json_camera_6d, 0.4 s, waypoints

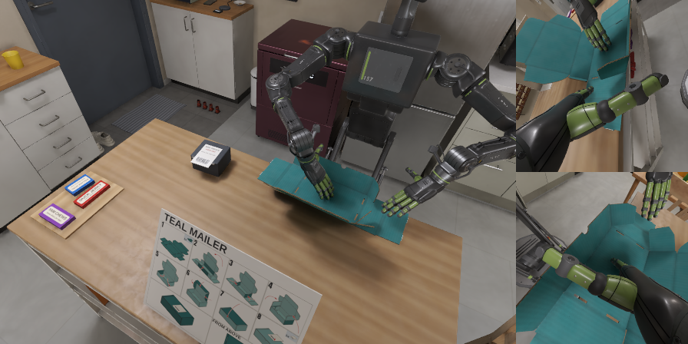R 190 27 1133, -24 41 88, 82 57 -5, 96, tips 123 19 41, 27 144 97, 4 155 100, -18 145 97, -38 123 85. L 532 123 1019, 14 78 61, 98 -18 0, 96, tips 123 -19 41, 27 -143 97, 5 -154 101, -18 -145 98, -38 -123 85. Base. Camera 1702, 3 -70 -71
{"right": {"position": [0.190, 0.027, 1.133], "rotation": [0.524, -0.710, 0.470, 0.818, 0.573, -0.048], "gripper": 0.096, "thumb": [0.123, 0.019, 0.041], "index": [0.027, 0.144, 0.097], "middle": [0.004, 0.155, 0.100], "ring": [-0.018, 0.145, 0.097], "little": [-0.038, 0.123, 0.085]}, "left": {"position": [0.532, 0.123, 1.019], "rotation": [-0.113, -0.604, 0.789, 0.984, -0.178, 0.004], "gripper": 0.096, "thumb": [0.123, -0.019, 0.041], "index": [0.027, -0.143, 0.097], "middle": [0.005, -0.154, 0.101], "ring": [-0.018, -0.145, 0.098], "little": [-0.038, -0.123, 0.085]}, "base": [0.000, 0.000, 0.000]}

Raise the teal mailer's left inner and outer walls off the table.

{"right": {"position": [0.189, 0.029, 1.141], "rotation": [0.529, -0.713, 0.460, 0.803, 0.596, -0.001], "gripper": 0.096, "thumb": [0.123, 0.019, 0.041], "index": [0.027, 0.144, 0.097], "middle": [0.001, 0.146, 0.109], "ring": [-0.018, 0.145, 0.097], "little": [-0.038, 0.123, 0.085]}, "left": {"position": [0.599, 0.106, 1.066], "rotation": [-0.354, -0.494, 0.794, 0.933, -0.249, 0.261], "gripper": 0.096, "thumb": [0.124, -0.019, 0.041], "index": [0.027, -0.146, 0.094], "middle": [0.004, -0.154, 0.101], "ring": [-0.018, -0.145, 0.098], "little": [-0.038, -0.123, 0.085]}, "base": [0.000, 0.000, 0.000]}
